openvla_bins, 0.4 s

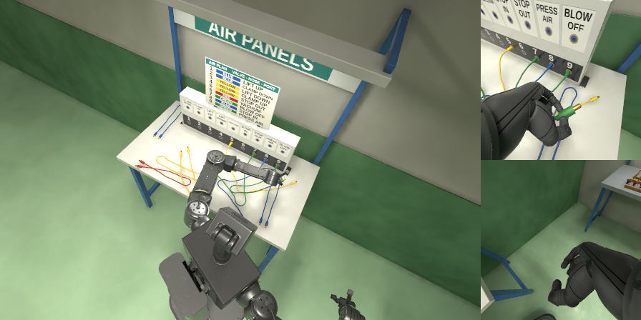R 403 573 1074, -37 -2 93, 85 40 34, 14, tips 14 21 90, 14 58 92, 5 37 62, -8 34 56, -18 33 50. L 225 128 1457, 54 55 64, 38 52 -77, 3, tips 15 -27 91, 15 -48 93, 5 -38 53, -8 -36 47, -18 -35 43. Base. Camera 2212, 10 -58 -81

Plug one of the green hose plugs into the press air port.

128 128 128 128 128 128 44 128 128 128 128 128 128 128 128 128 128 128 128 128 128 128 94 64 127 90 113 58 0 128 127 127 128 129 127 128 128 128 128 128 128 128 128 128 128 128 128
